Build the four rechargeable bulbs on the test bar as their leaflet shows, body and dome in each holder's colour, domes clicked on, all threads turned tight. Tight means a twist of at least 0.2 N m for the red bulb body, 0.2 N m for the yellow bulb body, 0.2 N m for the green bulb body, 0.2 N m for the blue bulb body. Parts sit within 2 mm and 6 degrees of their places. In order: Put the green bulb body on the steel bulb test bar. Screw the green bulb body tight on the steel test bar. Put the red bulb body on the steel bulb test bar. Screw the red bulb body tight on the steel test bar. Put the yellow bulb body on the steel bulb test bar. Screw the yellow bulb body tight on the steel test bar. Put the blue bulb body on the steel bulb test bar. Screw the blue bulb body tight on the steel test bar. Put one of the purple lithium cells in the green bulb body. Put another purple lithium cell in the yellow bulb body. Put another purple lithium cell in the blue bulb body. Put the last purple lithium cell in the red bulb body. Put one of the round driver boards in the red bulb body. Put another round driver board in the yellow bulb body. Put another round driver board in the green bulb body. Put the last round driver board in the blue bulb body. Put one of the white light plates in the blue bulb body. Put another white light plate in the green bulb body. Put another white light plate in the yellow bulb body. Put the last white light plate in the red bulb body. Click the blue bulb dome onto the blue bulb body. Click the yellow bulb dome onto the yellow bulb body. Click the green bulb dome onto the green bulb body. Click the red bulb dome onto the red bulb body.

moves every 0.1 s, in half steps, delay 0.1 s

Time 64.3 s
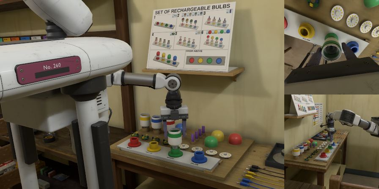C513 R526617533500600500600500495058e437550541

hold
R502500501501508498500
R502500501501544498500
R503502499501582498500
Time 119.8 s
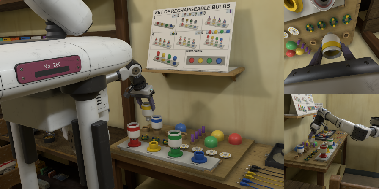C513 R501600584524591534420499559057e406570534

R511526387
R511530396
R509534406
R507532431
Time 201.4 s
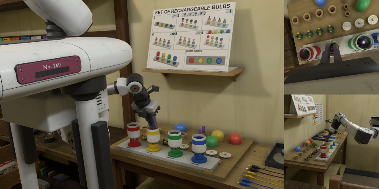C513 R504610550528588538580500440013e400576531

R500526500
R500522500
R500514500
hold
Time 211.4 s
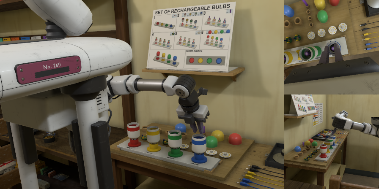C513 R548605519528588538580500440018e457561545

R521494594
R525508600
R526520602
R527526600
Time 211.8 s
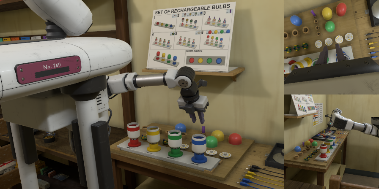C513 R552603537528588538580500440026e453562546

R525530600
R526534598
R527536596
R529538595
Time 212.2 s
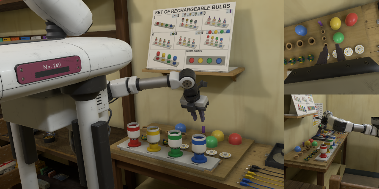C513 R557609558528589537580500440026e453567547

R530540593
R531542591
R532540585
R530536573
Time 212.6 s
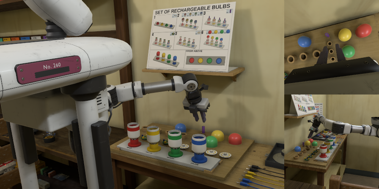C513 R564618581527589537580500440026e461574547

R523530553
R516524533
R512514514
R505506504
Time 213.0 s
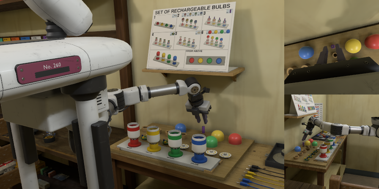C513 R568624591528589537580500440026e466577547

hold
hold
hold
R501504498
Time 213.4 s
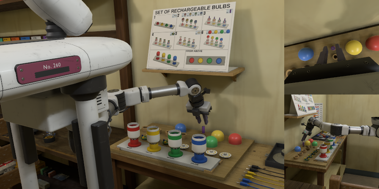C513 R568624591528588538580500440026e466577547

R503510499501498498500
R503516499
R503520499
R500520500
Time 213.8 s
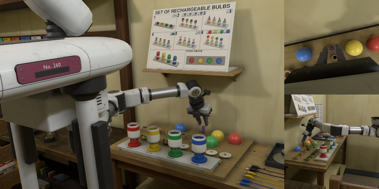C513 R569627591528588538581500441026e466579547

R500518500
hold
R500504500
R500502500500500500485
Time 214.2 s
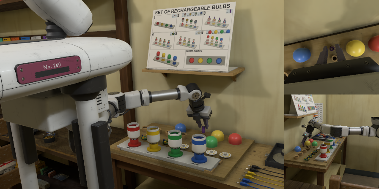C513 R569630591528588538581500441026e466580547

hold
R500500500
hold
hold
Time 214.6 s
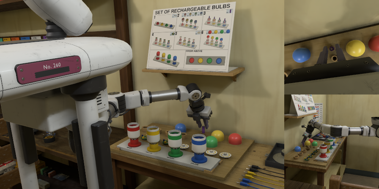C513 R569630591528588538581500441023e466580547

hold
hold
hold
R500482500
R497464497
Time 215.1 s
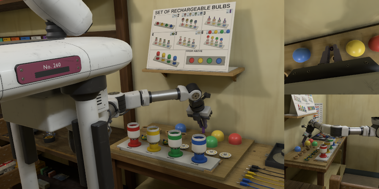C513 R569630591528588538581500441013e466580547

R481456479
R460460461
R439458450
R427452447e423478502
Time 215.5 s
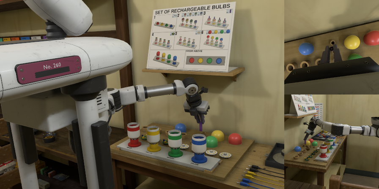C513 R563621585528588538581500441013e461576547

R416448452e414480498
R411448458
R406448465
R406452467
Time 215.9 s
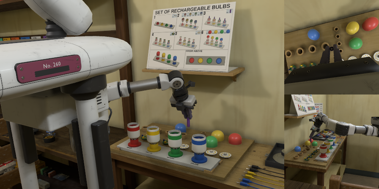C513 R543608575529588539581500441013e438570546

R403454472
R401454478
R397456481
R397460483
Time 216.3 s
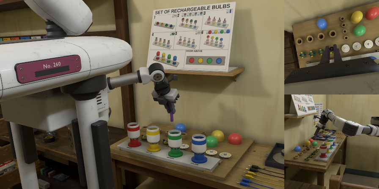C513 R525600570528588539581500441013e423567542

R395464486
R394468490497500501497
R393476492e413522448
R392488494e416530443
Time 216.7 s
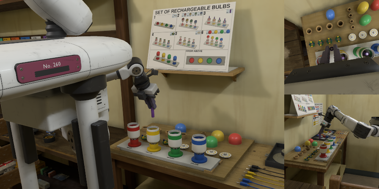C513 R500592566528588539581500441013e399568530

R404510496
R420530499
R450550501
R478560501
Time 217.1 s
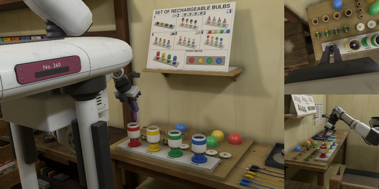C513 R484596565528588539581500441013e388574521

R494556500
R498546499
R500526500
hold
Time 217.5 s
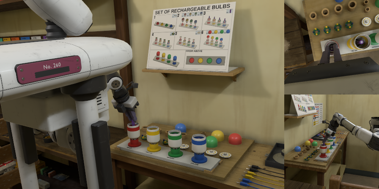C513 R482607565528588538581500441013e384582517

hold
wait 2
R498502504
R497506507
R498518506
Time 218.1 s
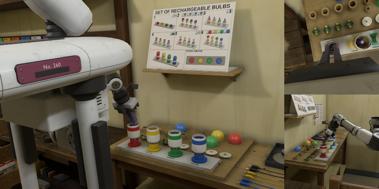C513 R482607566528588538581500441013e385582517

R499530502
R500534500
R500530500
R500520500
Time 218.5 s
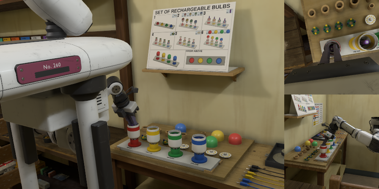C513 R482613567528588538581500441013e384585517

hold
hold
R500502500500502500504
hold
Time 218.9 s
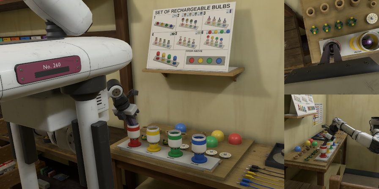C513 R482615567528588539581500441013e384586516

hold
hold
hold
hold
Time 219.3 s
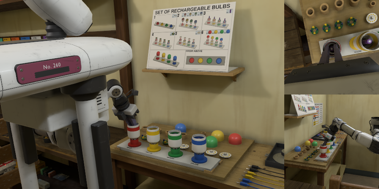C513 R482615567528588538580500440017e384586516

hold
hold
R497480497
R496460498499500502483
R496450505497500503500
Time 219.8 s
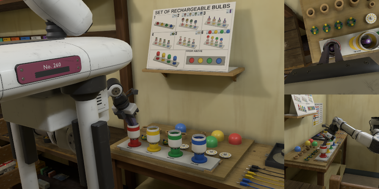C513 R482612566528588538580500440017e384585516

R497458518491500505500
R498482545487500510500
R501508570483500515500
R502534583480502517500
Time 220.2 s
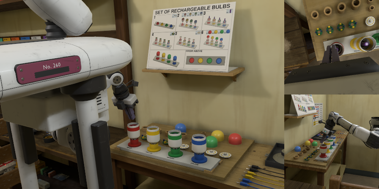C513 R481607575522593530580500440000e390577523

R501550585476502520500
R502562583474502521500
R502568577474502521500
R502572568479502519500
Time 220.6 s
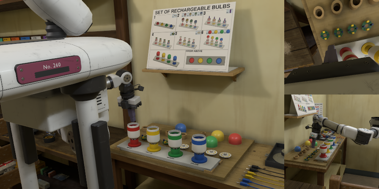C513 R482617591510599513579500439000e401576532

R500570556483502515500
R500560535489500511500
R499548517493500506500
R500526506
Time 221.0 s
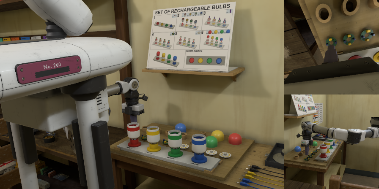C513 R482630600501600500579500438000e415578540

hold
hold
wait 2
R501506498500498500500
R501512498500496500500
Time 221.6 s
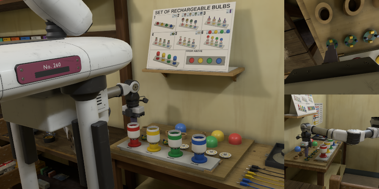C513 R482632601500600500579500438000e416580540

R501518498
R498522499500498500510
R498516499499500502509
hold
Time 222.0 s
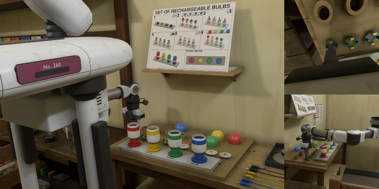C513 R482636601500600500580500440000e416582540

hold
hold
hold
hold
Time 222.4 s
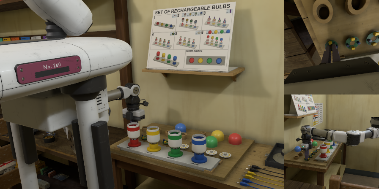C513 R482637601499600500580500439007e416582540

hold
R501474498
R502444496
R500418485e492468494
R500408470501498498500
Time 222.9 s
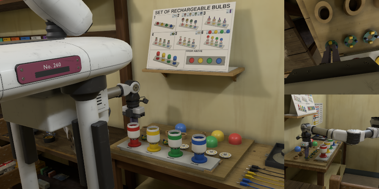C513 R482631600499600500580500439007e416579540

R501410451
R499418435e473442482
R497436419e465438474
R498452408e459452470
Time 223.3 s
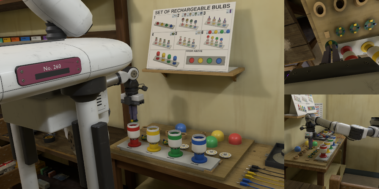C513 R482612590500600501580500440007e411570537

R498476406e461478473
R498492412e466494477
R499506435
R498516458
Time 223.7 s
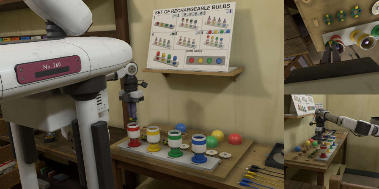C513 R482606571500600501580501440007e403563531

R500514480
R500506494
hold
hold
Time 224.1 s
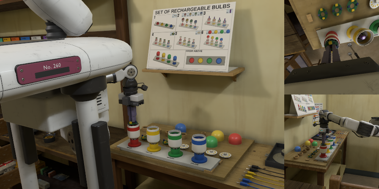C513 R482608566500600501580500440007e401564530

hold
R500502500
R501506498
R501512498
R501518498
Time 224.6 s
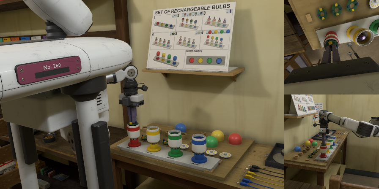C513 R482609565500600500580500440007e401565530

R500522500
R500520500
R500516500
hold
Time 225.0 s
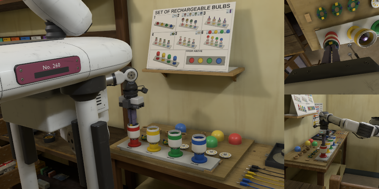C513 R482611566500600501580500440006e400566530

hold
R500512500499500502500
R500510500
hold
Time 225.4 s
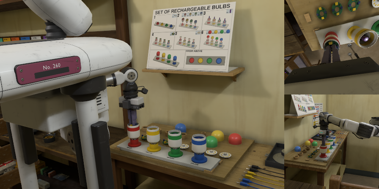C513 R482612566500600500580500440006e401566530

hold
R501504498
R501498498
R500490500
R500484500
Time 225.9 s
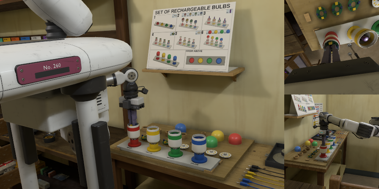C513 R482612565500600500580500440006e401566530

R500486500
hold
hold
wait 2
R499502502507500505500
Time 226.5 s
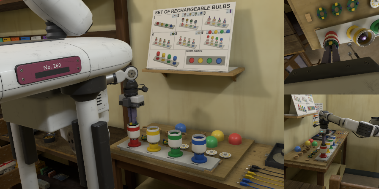C513 R482610565500600500580500440006e401565530

R499504502511500511500
R499504502513500514500
R497504501512500512500
R500502500508500508500
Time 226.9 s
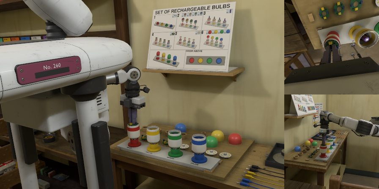C513 R481610566493600507580509441006e402562531

R500500500
hold
hold
hold
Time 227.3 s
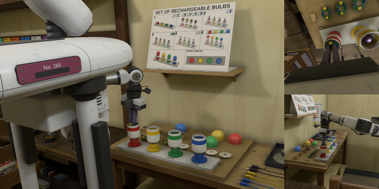C513 R481610566490599510579514441006e403560531

hold
R501502498
R501506498
R500510500
R500512500
R500510500
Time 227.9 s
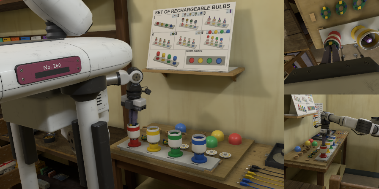C513 R481612566490599510579514441006e403561531

R500506500
hold
hold
hold
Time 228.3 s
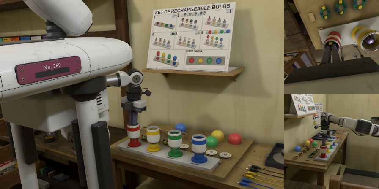C513 R481613566490599510579514441006e403561531

R500500500500500500495
hold
hold
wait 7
R502478501
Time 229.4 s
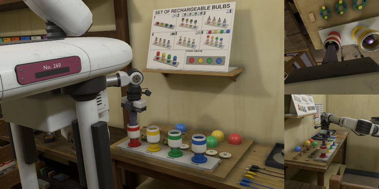C513 R481613566490599510579514441000e403561531

R502456505498500499500
R511454520497500497500
R521472537497500497500
R531506556495500496500
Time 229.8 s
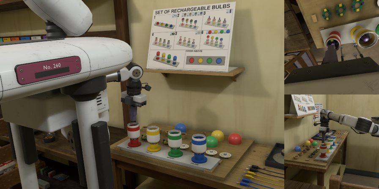C513 R482606567491599509580513441000e405559531

R538538570494500493500
R539564573492500492500
R536578565494500493500
R528586551494500493500
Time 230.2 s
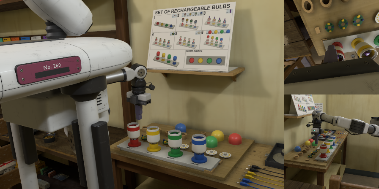C513 R490612581495600504580506440000e414563537

R523586538496500494500
R514572523498500495500
R504552510
R501528503
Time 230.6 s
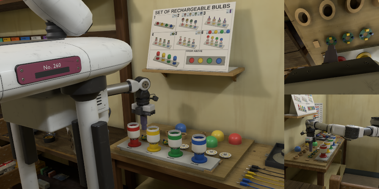C513 R494629590499600500580501440000e420573541

hold
hold
hold
hold
R500516500
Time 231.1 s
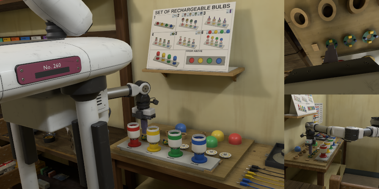C513 R495633590500600500580500440000e420575542

R500528500500502500509
R500524500
R500508500500502500500
hold
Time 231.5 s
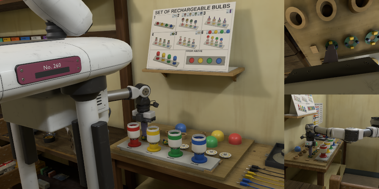C513 R495637590500600500580500440000e419577542

hold
hold
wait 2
R502472496e500496500
R502442490e500482500
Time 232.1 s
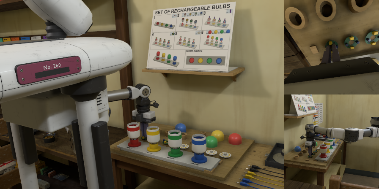C513 R495636590500600500579500439006e419577542

R505418472e495464496
R512410451e492454492
R516414431498498499500e489452489
R517422418e488456488
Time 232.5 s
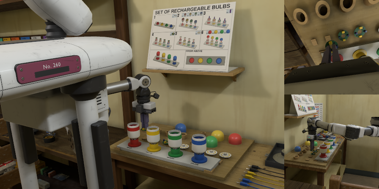C513 R497619582500600501579501439006e418568540

R517436407
R522450401
R523468399
R520484406
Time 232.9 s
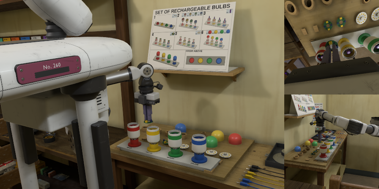C513 R500607565500600501580500440006e416562538

R514504430498498499500
R509520458
R503518482
R502508494
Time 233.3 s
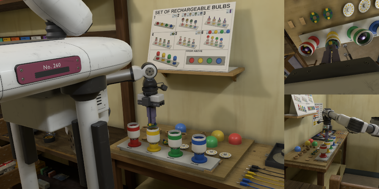C513 R503608550500600500580500441006e415561538

hold
hold
R500500500
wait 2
R500510500
R500520500
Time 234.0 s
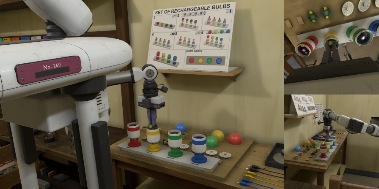C513 R504608549500600500580500441006e416561538

R500524500
R500522500
R499514502
hold
